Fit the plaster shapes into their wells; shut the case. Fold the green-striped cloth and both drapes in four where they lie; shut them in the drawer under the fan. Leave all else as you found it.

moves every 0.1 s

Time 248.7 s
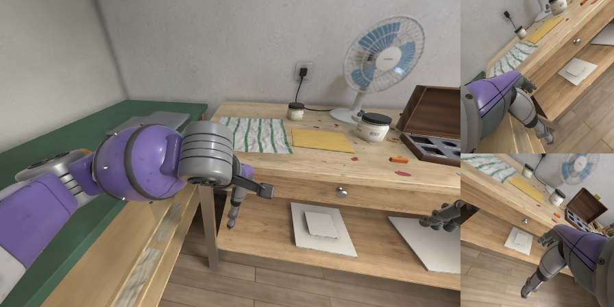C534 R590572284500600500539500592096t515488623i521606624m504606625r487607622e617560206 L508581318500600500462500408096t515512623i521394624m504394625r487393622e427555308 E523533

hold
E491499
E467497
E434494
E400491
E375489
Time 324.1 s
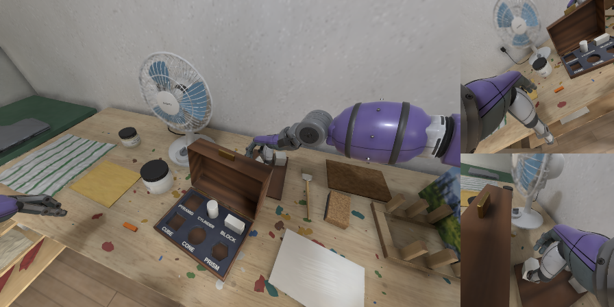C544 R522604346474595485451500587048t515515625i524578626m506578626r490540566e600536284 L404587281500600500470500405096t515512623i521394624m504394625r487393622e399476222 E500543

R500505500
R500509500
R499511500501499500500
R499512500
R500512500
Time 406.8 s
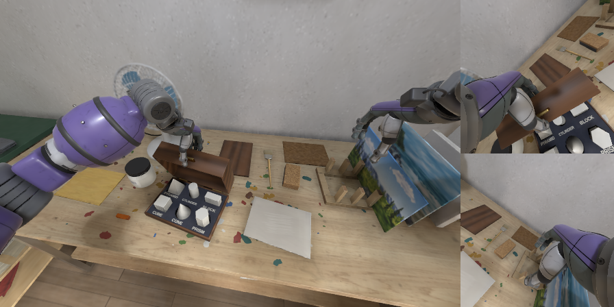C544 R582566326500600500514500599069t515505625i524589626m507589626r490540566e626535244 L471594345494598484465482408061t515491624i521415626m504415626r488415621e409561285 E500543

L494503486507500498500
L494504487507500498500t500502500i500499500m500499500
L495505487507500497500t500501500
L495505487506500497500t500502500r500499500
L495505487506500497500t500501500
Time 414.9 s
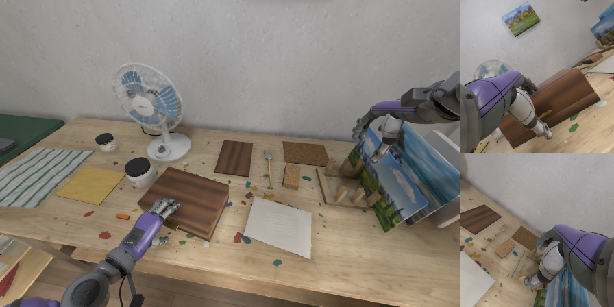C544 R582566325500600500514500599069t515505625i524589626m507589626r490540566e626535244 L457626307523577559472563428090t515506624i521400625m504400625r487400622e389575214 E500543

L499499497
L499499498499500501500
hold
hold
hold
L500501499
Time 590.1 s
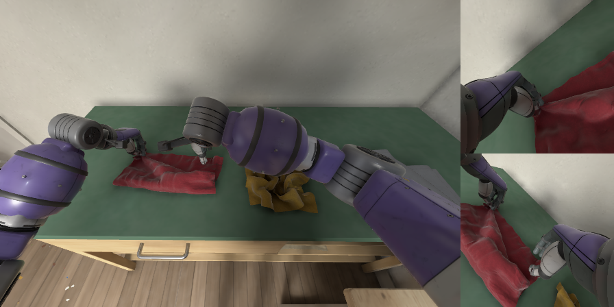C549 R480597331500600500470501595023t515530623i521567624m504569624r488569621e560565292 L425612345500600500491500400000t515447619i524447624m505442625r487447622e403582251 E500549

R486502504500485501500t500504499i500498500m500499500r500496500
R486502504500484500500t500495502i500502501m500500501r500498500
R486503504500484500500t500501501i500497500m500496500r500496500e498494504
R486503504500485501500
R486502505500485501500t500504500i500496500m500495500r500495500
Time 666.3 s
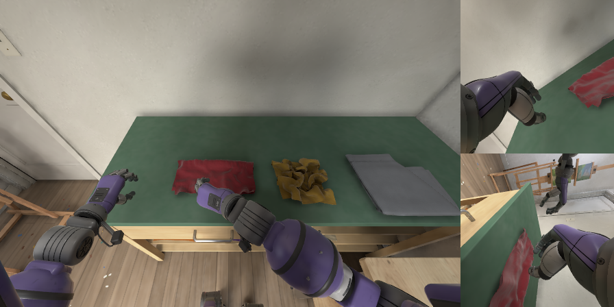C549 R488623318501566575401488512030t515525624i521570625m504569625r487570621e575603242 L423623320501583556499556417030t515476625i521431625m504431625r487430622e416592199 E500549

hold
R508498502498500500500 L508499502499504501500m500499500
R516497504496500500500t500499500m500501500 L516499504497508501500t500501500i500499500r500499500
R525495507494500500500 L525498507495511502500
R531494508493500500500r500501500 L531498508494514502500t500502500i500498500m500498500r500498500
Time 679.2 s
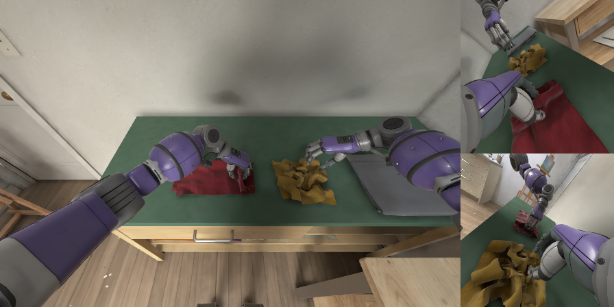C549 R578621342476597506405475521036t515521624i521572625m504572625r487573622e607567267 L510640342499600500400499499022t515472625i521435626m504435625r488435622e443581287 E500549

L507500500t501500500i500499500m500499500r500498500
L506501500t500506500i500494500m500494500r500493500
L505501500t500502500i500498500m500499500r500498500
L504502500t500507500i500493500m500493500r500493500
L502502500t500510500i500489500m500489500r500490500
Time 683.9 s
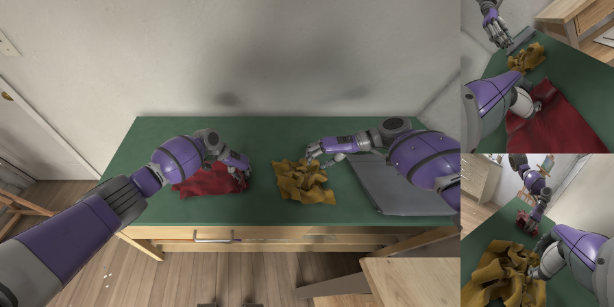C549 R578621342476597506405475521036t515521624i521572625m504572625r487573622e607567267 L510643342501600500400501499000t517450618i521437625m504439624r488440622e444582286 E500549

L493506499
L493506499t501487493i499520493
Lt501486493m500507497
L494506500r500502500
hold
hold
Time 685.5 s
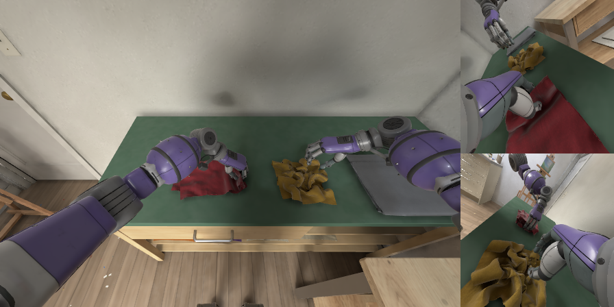C549 R578621342476597506405475521036t515521624i521572625m504572625r487573622e607567267 L507642342501600500400501499000t517450619i521438625m505440624r488443622e441582286 E500549

L492486500500500497500
L493486500500500497500i499521493
L491487500500500496500t501484491i498521492m500508497r500501499
L490487500500500494500t501483491
L489488500500500493500m500508497r500502500
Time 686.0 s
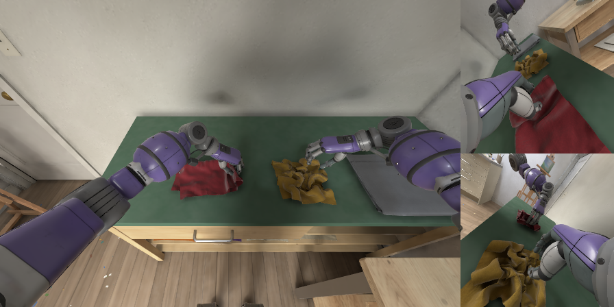C549 R578621342476597506405475521036t515521624i521572625m504572625r487573622e607567267 L502634342508600500400508499000t517451620i521439626m504441624r488444621e434582284 E500549

L490488499500500494500
L489489500500500494500t502482491
L488490500500500494500i499521492
L486493500500500493500
L486494500500500493500m501508496
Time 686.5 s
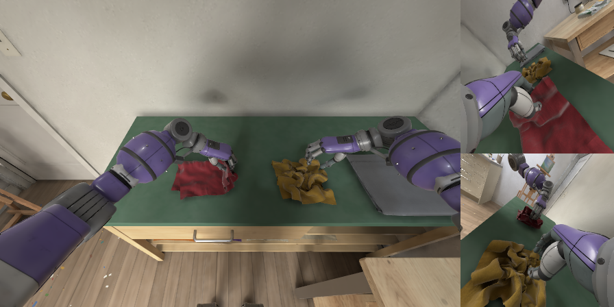C549 R578621342475597506405475521036t515521624i521572625m504572625r487573622e607567267 L497628342520598501402520499000t516451620i520438626m504441625r488446622e428583281 E500549

L485495500500500493500i500522491
L484496500500501493500
L483497500500500493500
L483497500500500493500
L483499500499500493500
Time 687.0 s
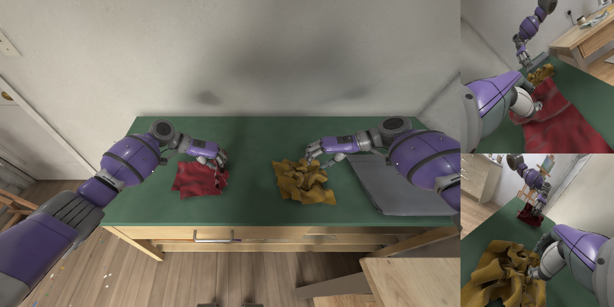C549 R578621342475597506405475521036t515521624i521572625m504572625r487573622e607567267 L489626342533594501406533499000t518451620i523439626m505441625r488446622e423583277 E500549

L484501500499500493500
L485502500500500494500
L485504500500500495500
L484506500500500495500
L485507499500500494500
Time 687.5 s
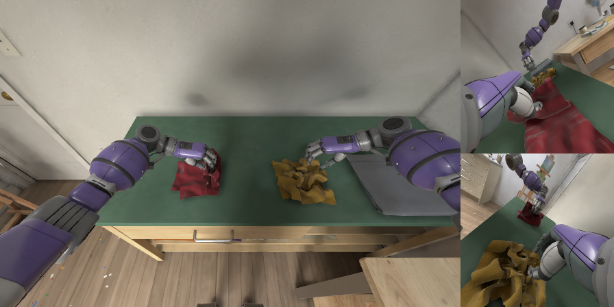C549 R578621342476597506405475521036t515521624i521572625m504572625r487573622e607567267 L481627342543590500410543499000t518451620i523439626m505441625r488446622e421584275 E500549

L485507500500500494500
L486507500500500495500
L486508500500500496500
L486509500500500496500
L487510500500500496500
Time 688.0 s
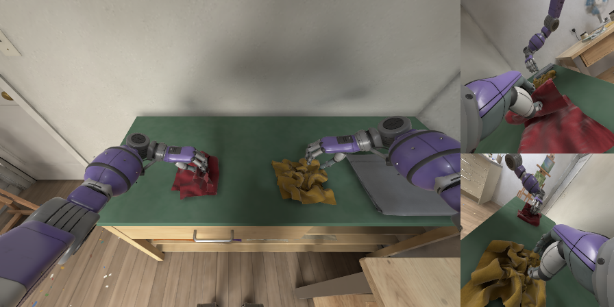C549 R578621342476597506405475521036t515521624i521572625m504572625r487573622e607567267 L473631342552586500414552499000t518451620i523439626m505441625r488446622e422585275 E500549

L488510500500500496500
L489509500
L491508501500500498500
L493507500500500498500
L495505500
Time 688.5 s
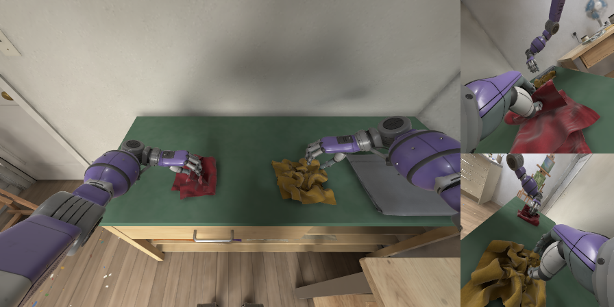C549 R578621342476597506405475521036t515521624i521572625m504572625r487573622e607567267 L468635342557582500418557499000t518451620i523439626m505441625r488446622e424584278 E500549

hold
L499500500500500500500
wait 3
Li497521492m500508497
L498500500t500491496i498516494m500506498r500498500
L496498500500500503500t498507502i499505498m499500500r500493500
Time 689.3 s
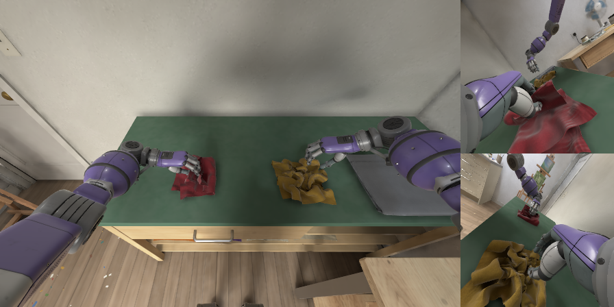C549 R578621342476597506405475521036t515521624i521572625m504572625r487573622e607567267 L467636342557582500418557499000t517451620i521439626m504441625r488445622e425583279 E500549

L495497500500500506500t498515504i500501499m500499500
L495497500499499508500t498522504i500495499m500493500r500490500
L494497500499499509500t498514503i500497500m500497500r500498500
L491498500500498510500t500510501i500493500m500494500r500494500
L489500499500498510500t500502500i500498500m500498500r500498500e484496492
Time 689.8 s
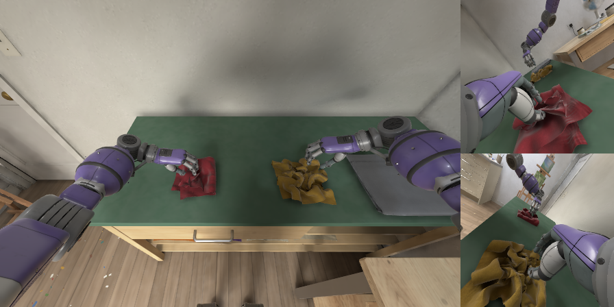C549 R578621342475597506405475521036t515521624i521572625m504572625r487573622e607567267 L463635342544590501410544498020t515471625i521437625m504436625r488436622e419583275 E500549

L487501500500497510500t500506500i500493500m500493500r500492500
L486501501500496510500t500510500i500489500m500489500r500490500
L484502500499496511500r500490500
L482503499499496511500
L482503500499496511500
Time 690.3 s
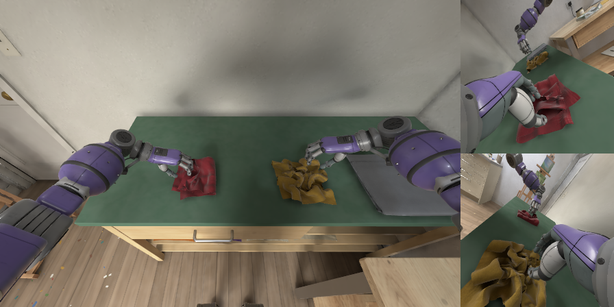C549 R578621342475597506405475521036t515521624i521572625m504572625r487573622e607567267 L455636342526597502404526491042t515482625i521424625m504424625r487424622e411580272 E500549

L480504500499496511500
L481504500499496511500
L480504500498496510500
L480503501498496509500
L480502501499496508500
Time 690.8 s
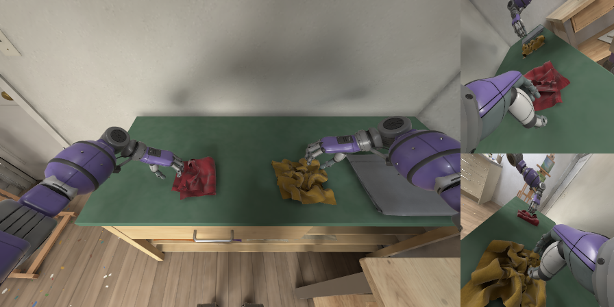C549 R578621342476597506405475521036t515521624i521572625m504572625r487573622e607567267 L444638342507600501402507484044t515482625i521424625m504423625r487423622e407577270 E500549

L482500500499496506500
L483497499499495504500
L487489500500493502500
L492482500500491500500
L498475500500487499500
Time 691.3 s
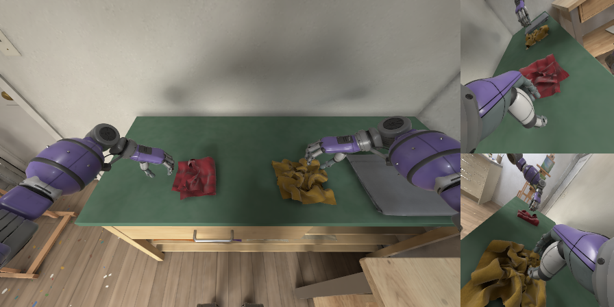C549 R578621342476597506405475521036t515521624i521572625m504572625r487573622e607567267 L436634342501600500404501472044t515482625i521424625m504423625r487423622e402575267 E500549

L503472500501486497500e483490486
L504481500501491497500
hold
hold
L500500500500500500500
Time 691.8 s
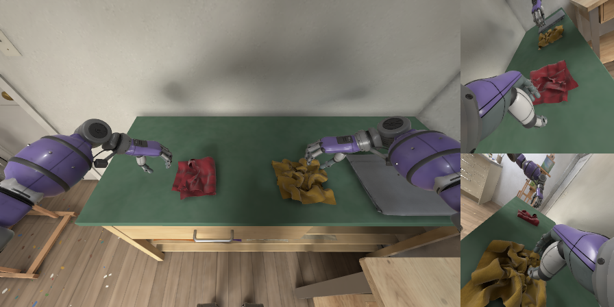C549 R578621342475597506405475521036t515521624i521572625m504572625r487573622e607567267 L437626342503600501409503460044t515482625i521424625m504423625r487423622e397572263 E500549

hold
hold
L504501500500497501500t500501500i500499500m500499500r500499500
L509500501500493501500t500503500i500498500m500498500r500498500
L515499500499488501500i500497500m500497500r500497500
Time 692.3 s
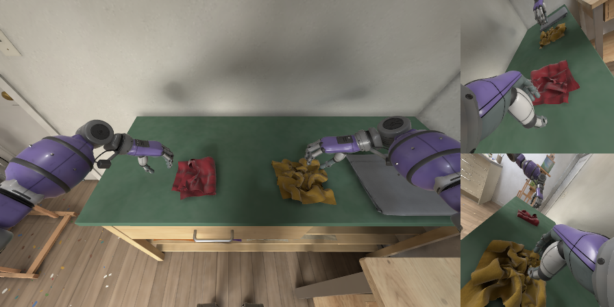C549 R578621342476597506405475521036t515521624i521572625m504572625r487573622e607567267 L439626342502600501411503455045t515483625i521423625m504423625r487422622e397572263 E500549

L518499500499486501500
L520499500500485501500t500503500i500497500m500497500r500497500
L520499501500485500500
L520499501500485500500t500504500i500496500m500496500r500496500
L520499500499485501500t500502500i500498500m500498500r500498500
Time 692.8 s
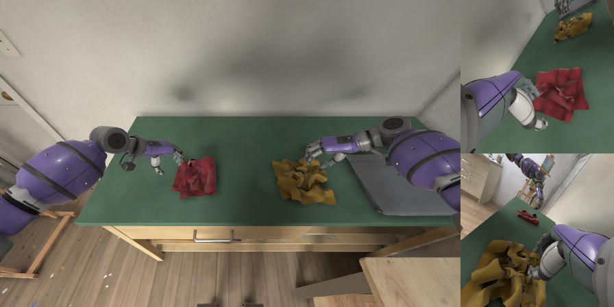C549 R578621342476597506405475521036t515521624i521572625m504572625r487573622e607567267 L449626342501600501426501433054t515487625i521419625m504418625r487418622e398574261 E500549

L521499500499485501500t500504500i500496500m500496500r500496500
L521500501500485501500i500498500m500498500r500498500
L522503501500485500500t500505500i500496500m500496500r500496500
L523505500500486500500t500502500i500498500m500498500
L523506500500487500500t500504500i500496500m500496500r500495500
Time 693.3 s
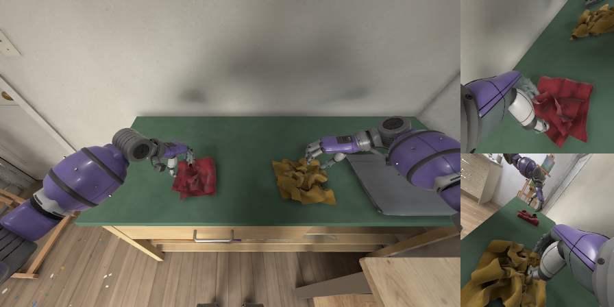C549 R578621342476597506405475521036t515521624i521572625m504572625r487573622e607567267 L460627343499600500446499416063t515493625i521414625m504414625r487413622e403580262 E500549

L523506501500487500500r500498500
L522507501500486500500t500505500i500495500m500495500r500496500
L522508501500487500500t500503500i500498500m500498500r500498500
L518511500501490500500t500503500i500497500m500497500r500496500
L513515500501493500500
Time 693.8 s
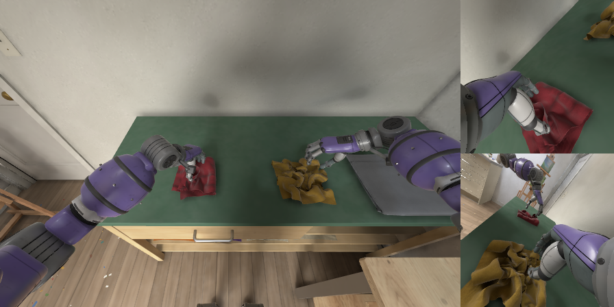C549 R578621342476597506405475521036t515521624i521572625m504572625r487573622e607567267 L471631343500600500467500406073t515497625i521409625m504409625r487409622e414588263 E500549

L507516500500496500500
L503516500
L501513500
L500509500
L500505500
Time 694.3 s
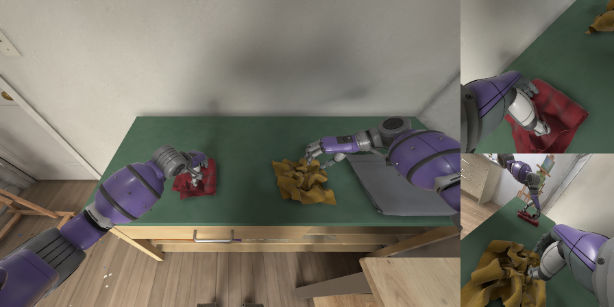C549 R578621342476597506405475521036t515521624i521572625m504572625r487573622e607567267 L473638343500600500470500404075t514498625i521408625m504408625r487407622e418591262 E500549

hold
hold
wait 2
L500501500
L500502500
L500502500
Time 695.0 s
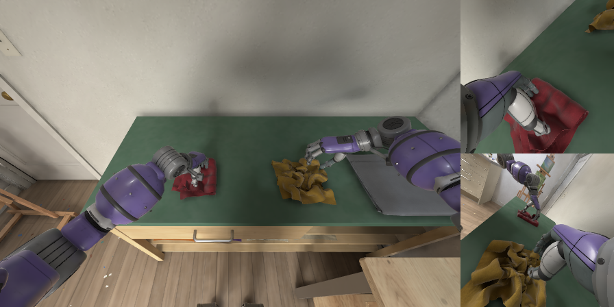C549 R578621342476597506405475521036t515521624i521572625m504572625r487573622e607567267 L473639343500600500470500405075t514498625i521408625m504408625r487407622e418591262 E500549

L500502500
L500502500
L500502500
L500502500
L500502500
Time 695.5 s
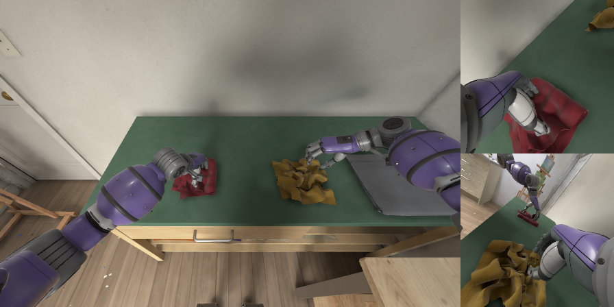C549 R578621342476597506405475521036t515521624i521572625m504572625r487573622e607567267 L473640343500600500470500405075t514498625i521408625m504408625r487407622e418592262 E500549

L500502500
L500502500
L500502500
L499502500
L498502500
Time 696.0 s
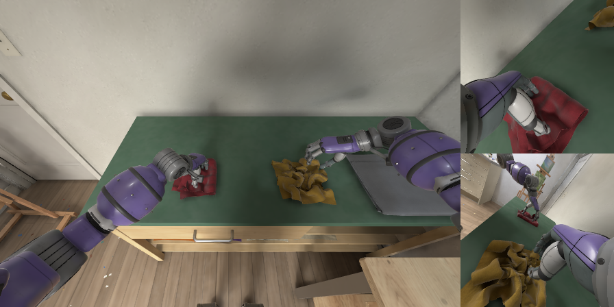C549 R578621342476597506405475521036t515521624i521572625m504572625r487573622e607567267 L473641343500600500470500405075t514498625i521408625m504408625r487407622e418592261 E500549

L495502499
L494502499
L493502500
L493502500
L492502500
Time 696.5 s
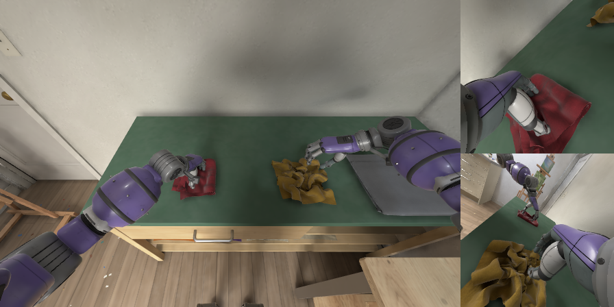C549 R578621342476597506405475521036t515521624i521572625m504572625r487573622e607567267 L470642343500600500470500405075t515498625i521408625m504408625r487407622e416591260 E500549

L492502500
L491502499
L491502499
L491502499
L492502500
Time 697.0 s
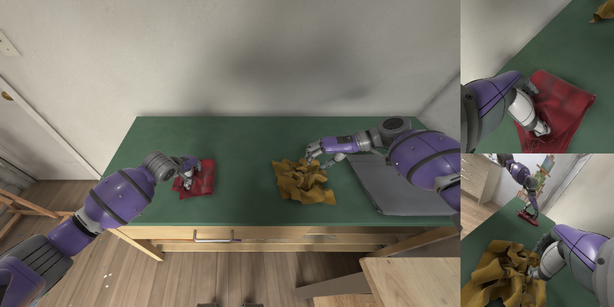C549 R578621342476597506405475521036t515521624i521572625m504572625r487573622e607567267 L465643343500600500470500405075t515498625i521408625m504408625r487407622e413590259 E500549

L492503499t500501499
L491503499
L491502499m500500501
L492502499t499501500
L493502500m499501501
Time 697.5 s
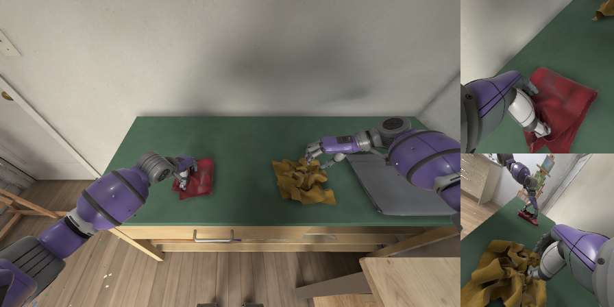C549 R578621342476597506405475521036t515521624i521572625m504572625r487573622e607567267 L462643342500600500470500405077t515499624i521408625m505406625r487407622e411589258 E500549

L494502500
L495502499
hold
hold
Lt499500501m499502500
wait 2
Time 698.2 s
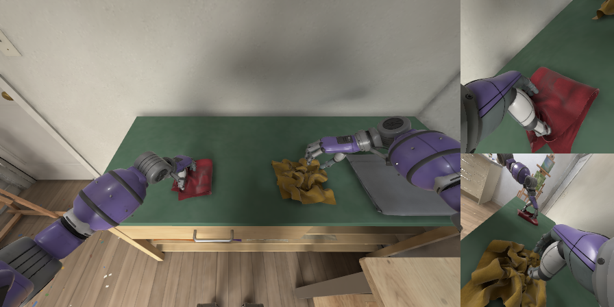C549 R578621342476597506405475521036t515521624i521572625m504572625r487573622e607567267 L460643342500600501470500405076t515499625i521408625m504407625r487407622e410589257 E500549

L498498500m499502500
L498493500i500502500m500501500r500502499
L501486501t500494501i500506501m500502500r500507499
L505480501t501486501i500510501m501504500
L508479502500501500500t501475499i499514500m501507500r500504500
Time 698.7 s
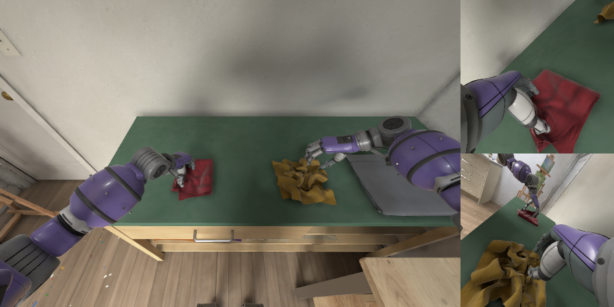C549 R578621342476597506405475521036t515521624i521572625m504572625r487573622e607567267 L461637342500600500470500404067t515494626i521413626m504410625r487412621e409588258 E500549

L511480502500502500500t500508499i500498500m500501500
L515481502501503499500t499510498i500497499m500502500
L517482503502503499500t499510499
L518483503502503499500t500499499m500502500r500501500
L517483503501503500500t500501500i500501500
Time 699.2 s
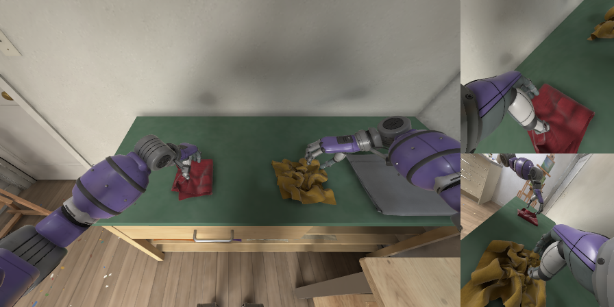C549 R578621342476597506405475521036t515521624i521572625m504572625r487573622e607567267 L468627344501600502466503406064t515493625i521415625m504414625r487413621e411587262 E500549

L516484503501503500500t500496500i500505500m500505500r500505500
L514486503501503499500t500496500i500506500m500505500r500505500
L511490502501502499500t500496500m500505500r500505500
L508493501501502500500t500496500m500503500
L505495501t500496500
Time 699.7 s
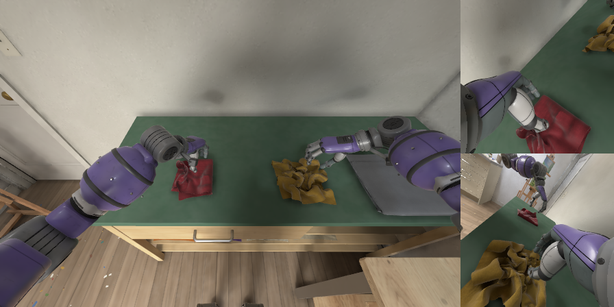C549 R578621342476597506405475521036t515521624i521572625m504572625r487573622e607567267 L475621345501600504462504408054t515489625i521421625m504420626r487419621e414586266 E500549

Lt500496500i500503500m500502500
Lt500500499i500500501m500501500
Lt500499500i500499500
hold
L497507501498504500500
L493516502496510501500
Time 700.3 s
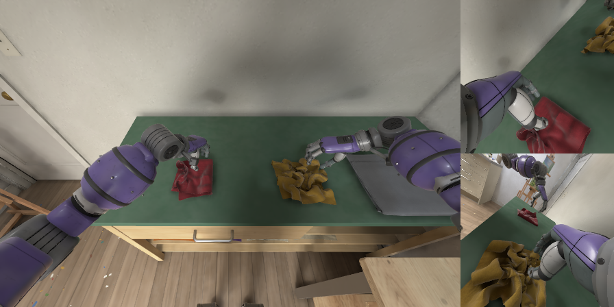C549 R578621342476597506405475521036t515521624i521572625m504572625r487573622e607567267 L475621345501600503459504409050t515486625i521420625m504421626r487420621e414586267 E500549

L490522502496514501500
L490524501498515501500
L490524500500515500500
L489524500500515500500
L486520500500513500500
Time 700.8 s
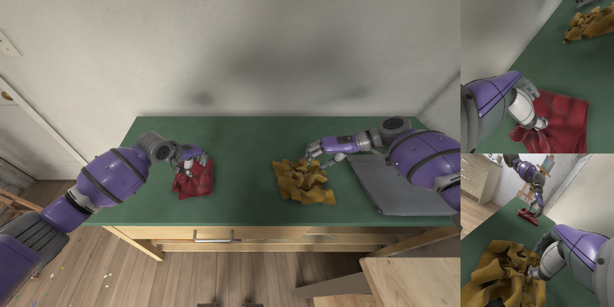C549 R578621342476597506405475521036t515521624i521572625m504572625r487573622e607567267 L470634346500600499437500423050t515486625i521420625m504421626r487420621e411583267 E500549

L484517500500511500500
L483514500500507500500
L482512500
L482508500
L482505499
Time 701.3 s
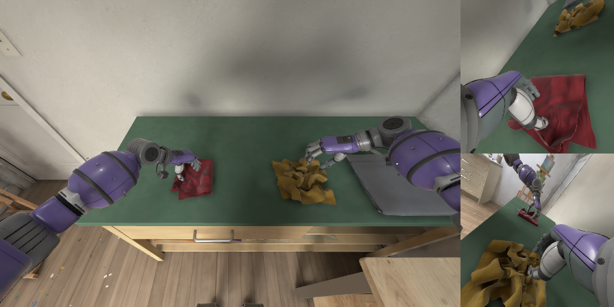C549 R578621342476597506405475521036t515521624i521572625m504572625r487573622e607567267 L461641346500600499428500430050t515486625i521420625m504421626r487420621e408582266 E500549

L482503500
L483503500
L483502500
L483501500
L483500500
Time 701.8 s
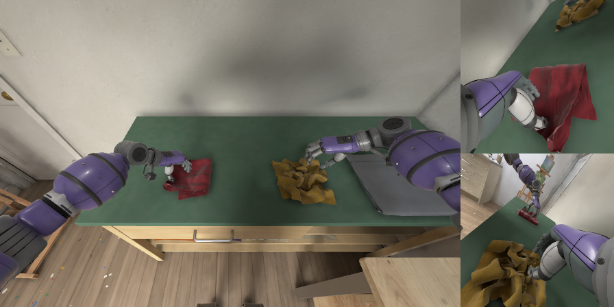C549 R578621342476597506405475521036t515521624i521572625m504572625r487573622e607567267 L452642346500600499429500430049t515485625i521420625m504421626r487420621e405580264 E500549

L483501500
L484501500
L484501500
L484500500
L484500500
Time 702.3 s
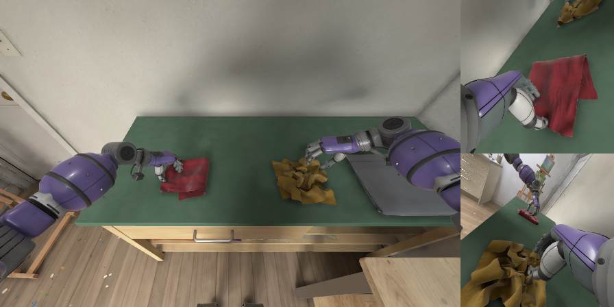C549 R578621342476597506405475521036t515521624i521572625m504572625r487573622e607567267 L443642346500600500429500430049t515485625i521420625m504421626r487420621e402578262 E500549

L485500499
L486498499
L488492500
L490486501500498500500
L495479501500496500500
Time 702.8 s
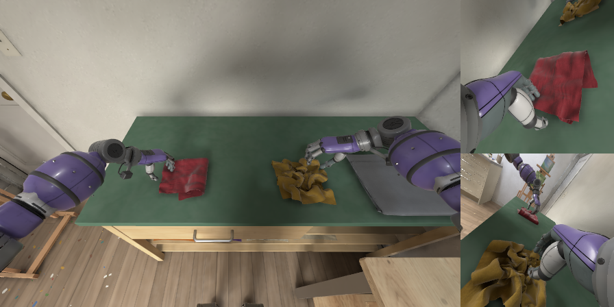C549 R578621342476597506405475521036t515521624i521572625m504572625r487573622e607567267 L436639346500600500429500429049t515485625i521420625m504421626r487420621e399576261 E500549

L501474500500493500500
L509472500500492500500
L515471500500490500500e492490500
L522472500500489500500e496494502
L527475500500488500500
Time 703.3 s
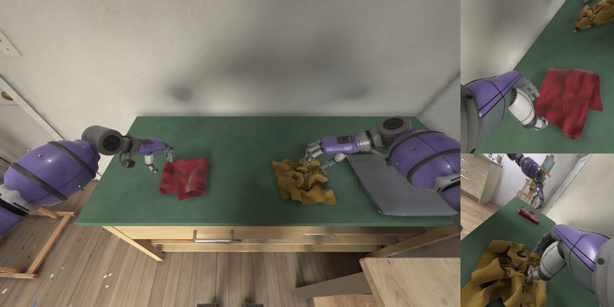C549 R578621342476597506405475521036t515521624i521572625m504572625r487573622e607567267 L441624345500600500441500419049t515485625i521420625m504421626r487420621e395572260 E500549

L522483500500491499500
L510492500
hold
hold
L503504500500498500500t500501500m500499500r500499500
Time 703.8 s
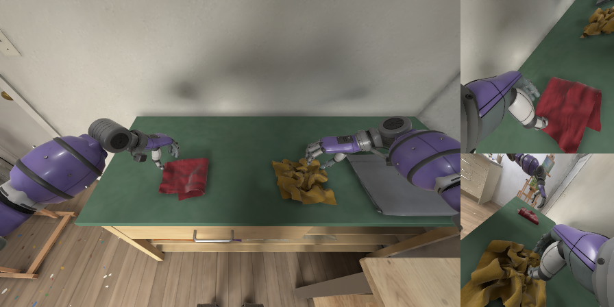C549 R578621342476597506405475521036t515521624i521572625m504572625r487573622e607567267 L447620345501600500448500415049t515485625i521420625m504421626r487420621e396572261 E500549

L508507499500496500500t500503500i500498500m500497500r500498500
L513510497500494500500t500506500i500495500m500494500r500495500
L515512496500492500500t500502500i500498500m500498500r500498500
L516513496500491501500t500506500i500494500m500494500r500494500
L516514497500490501500t500502500i500498500m500498500r500498500
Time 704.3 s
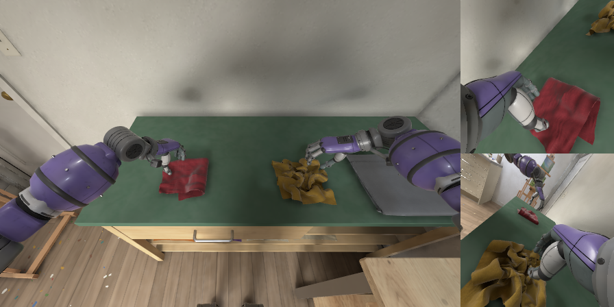C549 R578621342476597506405475521036t515521624i521572625m504572625r487573622e607567267 L453625344500600500459500409058t515490625i521417625m504417626r487416621e400577261 E500549

L515514497500491500500t500508500i500493500m500493500r500493500
L514516497500492500500t500507500i500493500m500493500r500494500
L512518497500495500500i500494500
L509518499
L506517500r500499500
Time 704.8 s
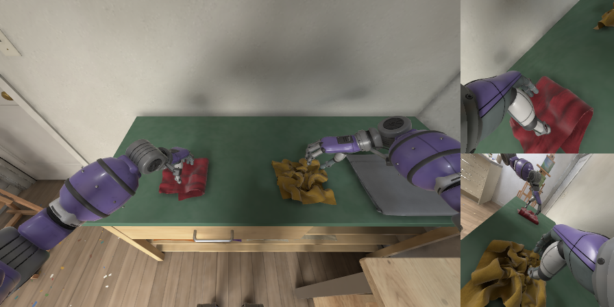C549 R578621342476597506405475521036t515521624i521572625m504572625r487573622e607567267 L460634343500600500470500405075t515498625i521408625m504408626r487408621e406584260 E500549

L503515500
L502512500
L502508500
hold
hold
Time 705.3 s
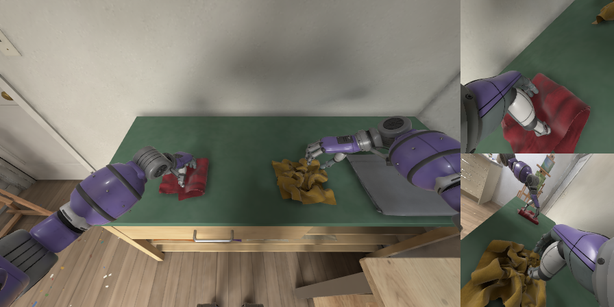C549 R578621342476597506405475521036t515521624i521572625m504572625r487573622e607567267 L461639343500600500469500405076t515499625i521408625m504408626r487407621e409586260 E500549

hold
L500501500
L500502500
L500502500
L500502500
L500502500
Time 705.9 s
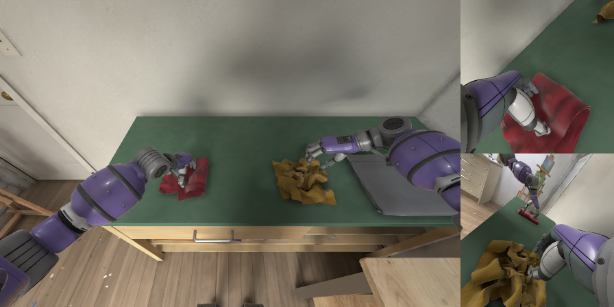C549 R578621342476597506405475521036t515521624i521572625m504572625r487573622e607567267 L461640343500600500469500405076t515499625i521408625m504408626r487407621e409586260 E500549

L500502500
L500502500
L500502500
L500502499
L500502500
